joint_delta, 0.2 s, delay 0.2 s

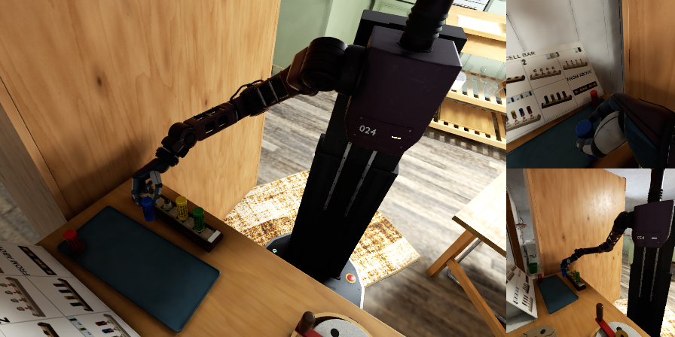R joints -36 34 41 101 62 -30 47, 345 -499 114, 70 37 -62, 47 -88 0, 14, tips 12 19 105, 13 54 105, 6 37 57, -8 34 51, -17 33 46. Torso joints 759. Base. Camera 742 -116 739, -70 -19 -69, -34 94 8

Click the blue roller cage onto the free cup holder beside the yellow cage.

R372457573580594517447486t501513497i502488496m500500496r500500498l500500498 B500500500
